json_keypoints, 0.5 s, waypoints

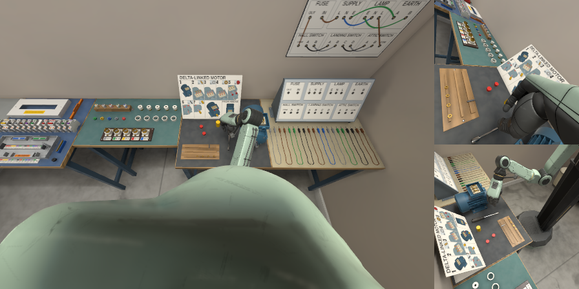R 575 119 181, 1 0 -100, 56 83 0, 7, tips 20 38 149, 21 75 150, 8 52 89, -13 49 80. Base. Camera 92 21 914, 46 15 -88, 31 -95 0
{"arm": {"points": [574.3, 119.7, 300.8, 567.6, 108.2, 180.8, 582.6, 130.2, 180.8], "thumb": [19.5, 37.6, 148.8], "index": [21.0, 74.6, 150.1], "middle": [8.3, 52.1, 89.2], "ring": [-13.4, 48.7, 79.6]}, "base": [0.0, 0.0, 0.000]}

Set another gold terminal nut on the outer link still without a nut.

{"arm": {"points": [459.7, 234.6, 194.8, 450.8, 224.9, 74.7, 470.0, 244.1, 74.9], "thumb": [19.7, 37.1, 148.8], "index": [20.5, 74.5, 149.8], "middle": [7.4, 52.3, 88.7], "ring": [-13.4, 48.7, 79.7]}, "base": [-0.2, 0.0, 0.000]}
